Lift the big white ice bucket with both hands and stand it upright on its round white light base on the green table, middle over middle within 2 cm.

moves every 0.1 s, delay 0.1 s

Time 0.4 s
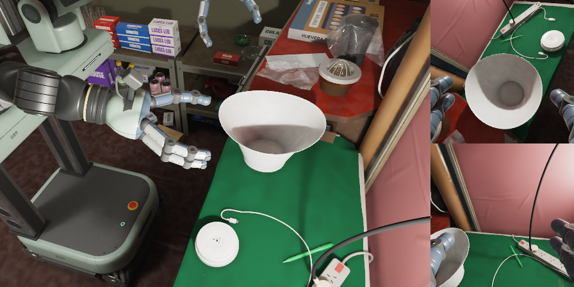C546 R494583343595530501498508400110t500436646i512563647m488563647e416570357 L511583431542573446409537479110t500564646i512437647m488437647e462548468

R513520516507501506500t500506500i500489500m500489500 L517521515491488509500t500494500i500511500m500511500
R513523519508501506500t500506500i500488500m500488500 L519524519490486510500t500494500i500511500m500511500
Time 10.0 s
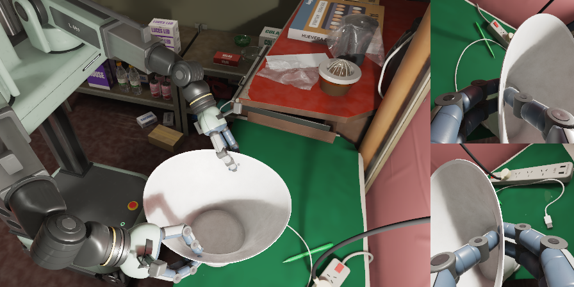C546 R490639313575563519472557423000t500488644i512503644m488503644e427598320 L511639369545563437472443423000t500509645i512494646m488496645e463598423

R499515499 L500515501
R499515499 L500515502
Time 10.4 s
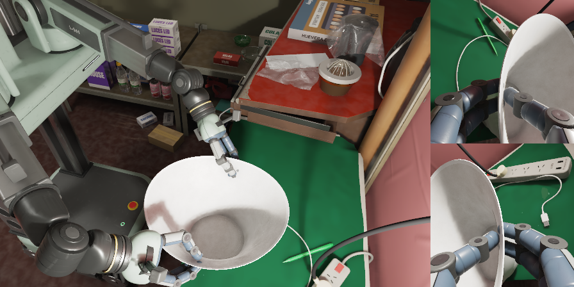C546 R490644313575563519472557423000t500488644i512503644m488503644e427603320 L511644369545563437472443423000t500509645i512494646m488496645e463602422

R500506499 L500507502
R500503499 L500504502
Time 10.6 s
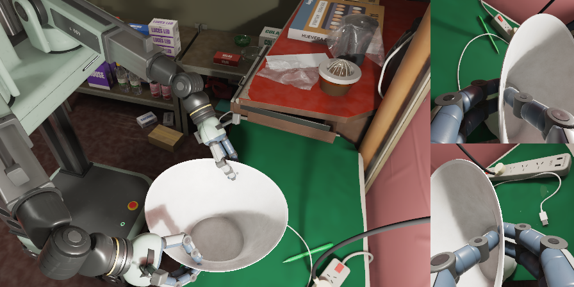C546 R490647313575563519472557423000t500488644i512503644m488503644e427604320 L511646369545563436472442423000t500509645i512494646m488496645e463604422

L500502502
R499500499
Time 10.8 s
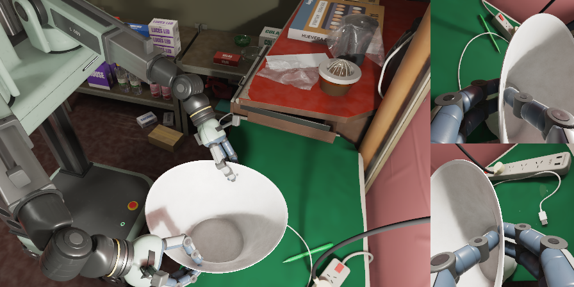C546 R490648313575563519472557423000t500488644i512503644m488503644e427605320 L511648369545563436472442423000t500509645i512494646m488496645e463605422

hold
hold
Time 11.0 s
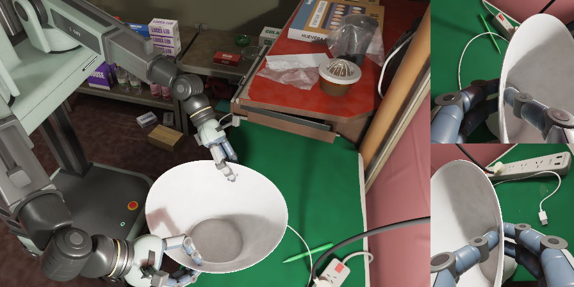C546 R490648313575563519472557423000t500488644i512503644m488503644e427605320 L511648369545563436472442423000t500509645i512494646m488496645e463605422

R499498499t500510495i500493496m500494497 L501498502t500489495i500509496m500508496
R498497498t500501500i500500501m500500501 L501497503t500499500i500501500m500501500
R497495497t500498500i500502500m500502500 L501495505t500502500i500498500m500498500
R496491495t500497500i500504500m500504500 L500491507t500504500i500496500m500496500
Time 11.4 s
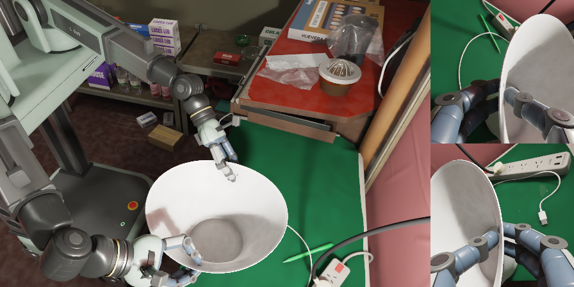C546 R489648312575563519472557423000t500487644i512503645m488503644e427605320 L511648369545563436472442423000t500510645i512494646m488496645e463605422

R493483491t500490500i500514500m500515500 L500483512t500509499i500488500m500487500
R490474487t500486500i500518501m500517501 L500475517t500515499i500484500m500483501
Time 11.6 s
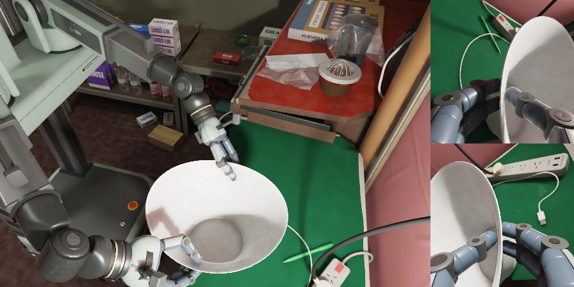C546 R489647311575563519471557423002t500485645i512505645m488504644e426604319 L511647370545563437472443423002t500513645i512492646m488494645e463604423

R486464482t500489501i500515502m500515502 L501464524t500510500
R484458479t500497501m500509502 L502457528m500491501
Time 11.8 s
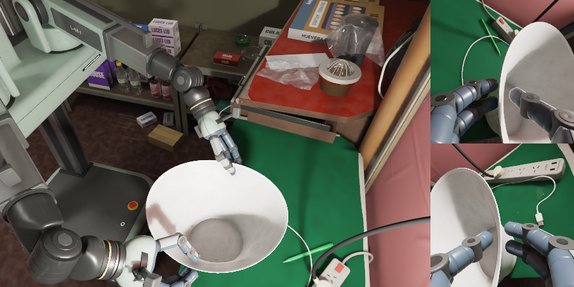C546 R487643309575563519471557423019t500478645i512514645m488514645e425601317 L511643373545563437472443423017t500519645i512484646m488486645e463601426

R485460481i500504501 L501459525i500497501
R489467486 L501467519
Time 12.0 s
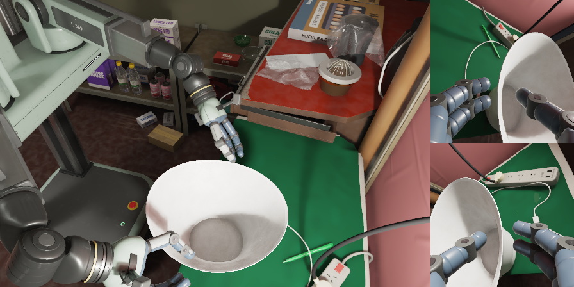C546 R484635305575563519471557423031t500473645i512521646m488521646e423595314 L511635378545563437472443423029t500525645i512477646m488479646e463595430

R494480492 L501481511
Ri500501500m500501500 L501491505
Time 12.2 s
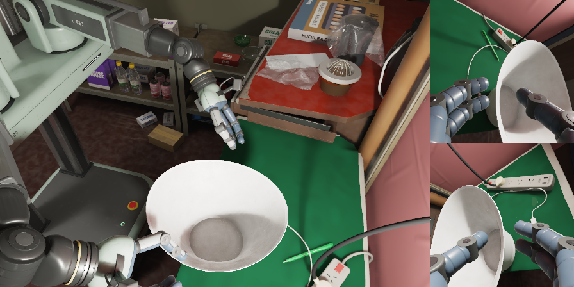C546 R482629302575563518471557423031t500475646i512522647m488522647e421590311 L511629381545563437472443423031t500525645i512476647m488477646e462590433

hold
R500499501
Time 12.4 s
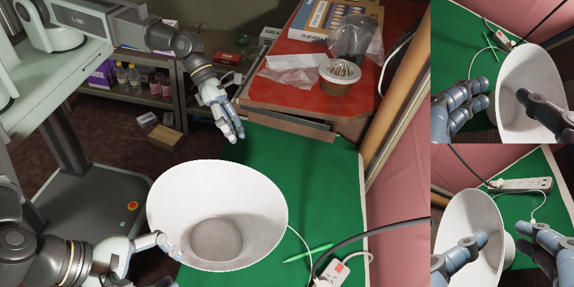C546 R481627302575563519471557423031t500475646i512523647m488523647e421588311 L512627383545563437472443423031t500525645i512476647m488477646e463588434

hold
hold
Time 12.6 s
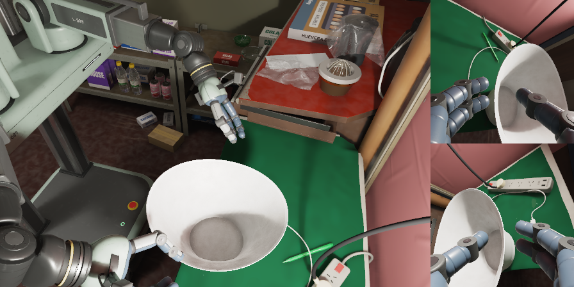C546 R481627301575563519471557423031t500475646i512523647m488523647e420588311 L512627383545563437472443423031t500525645i512476647m488477646e463588434

hold
L500500501
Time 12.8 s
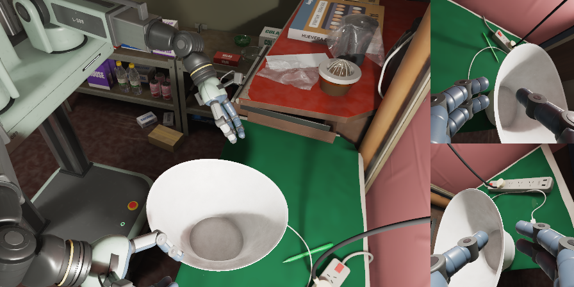C546 R481627302575563519471557423031t500475646i512523647m488523647e420588311 L511627383545563437472443423031t500525645i512476647m488477646e462588434

R500499501
hold
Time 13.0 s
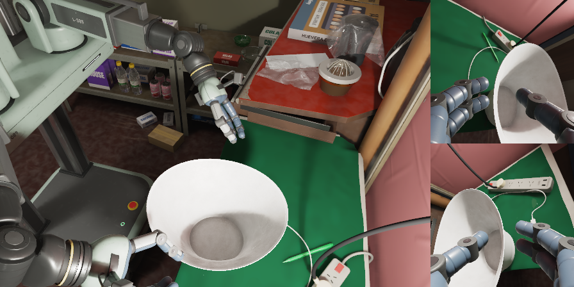C546 R481627302575563519471557423031t500475646i512523647m488523647e420588311 L511627383545563437472443423031t500525645i512476647m488477646e462588434

hold
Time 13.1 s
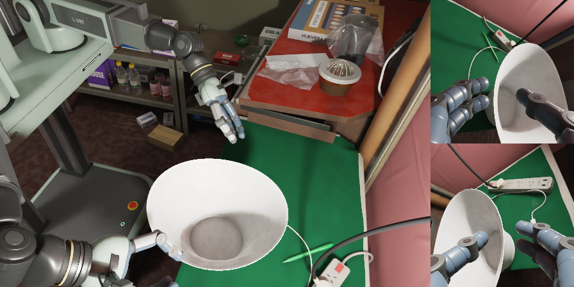C546 R481627302575563519471557423031t500475646i512523647m488523647e420588311 L511627383545563437472443423031t500525645i512476647m488477646e462588434

hold
hold
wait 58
done
